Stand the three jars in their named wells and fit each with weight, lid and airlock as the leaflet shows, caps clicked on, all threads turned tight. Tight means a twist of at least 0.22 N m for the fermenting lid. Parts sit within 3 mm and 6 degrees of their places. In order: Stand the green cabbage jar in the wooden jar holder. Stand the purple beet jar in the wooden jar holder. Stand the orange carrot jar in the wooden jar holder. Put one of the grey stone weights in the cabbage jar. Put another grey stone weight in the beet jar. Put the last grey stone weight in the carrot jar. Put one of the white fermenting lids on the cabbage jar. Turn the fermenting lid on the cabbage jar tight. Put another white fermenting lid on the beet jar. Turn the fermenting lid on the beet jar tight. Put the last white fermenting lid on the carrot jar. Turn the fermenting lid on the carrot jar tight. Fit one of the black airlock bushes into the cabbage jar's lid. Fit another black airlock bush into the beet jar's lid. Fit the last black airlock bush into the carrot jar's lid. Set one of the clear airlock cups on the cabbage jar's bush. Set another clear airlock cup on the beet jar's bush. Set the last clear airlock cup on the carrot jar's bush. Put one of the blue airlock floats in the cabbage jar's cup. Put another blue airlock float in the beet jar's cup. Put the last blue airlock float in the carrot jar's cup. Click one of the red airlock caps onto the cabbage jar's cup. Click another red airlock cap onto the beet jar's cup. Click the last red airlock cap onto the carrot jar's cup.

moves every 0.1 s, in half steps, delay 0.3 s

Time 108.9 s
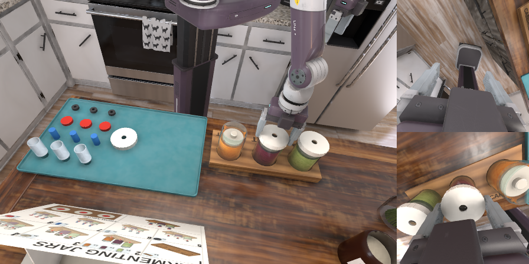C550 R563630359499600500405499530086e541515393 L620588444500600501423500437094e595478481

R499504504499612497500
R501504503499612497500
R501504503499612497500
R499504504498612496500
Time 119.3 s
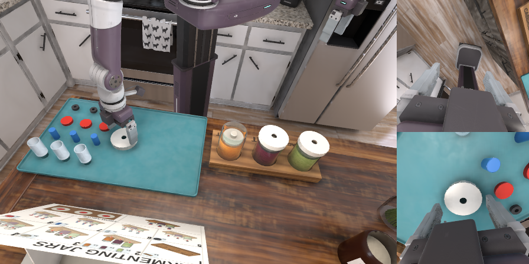C550 R445651373501600500419500559094e460528394 L620588443500600501423500437094e596478481

R501536503
R502530501
R501518503
hold
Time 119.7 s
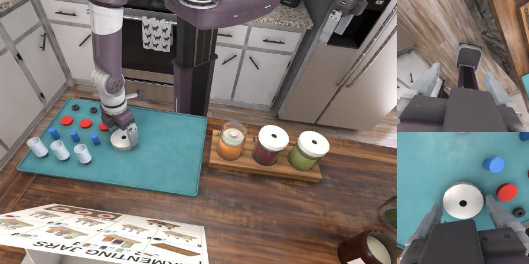C550 R445655373501600500419500559094e460531393 L620588444500600501423500437094e596478481

R501498503
hold
R501498503500500500483
hold
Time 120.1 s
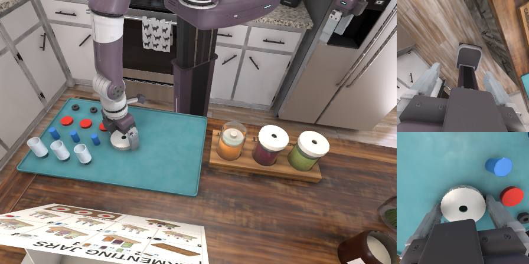C550 R445658373501600500419500559094e459536393 L620588443500600501423500437094e596478481

hold
hold
hold
hold
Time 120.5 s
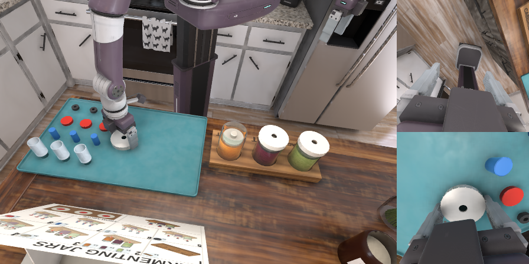C550 R445658373501600500419500559086e459536393 L620588443500600501423500437094e596478481

R502492501
R503486502500496500500
R509474501500488500500
R519466500500478500500
R532460499500462500500
R544460498500448500500
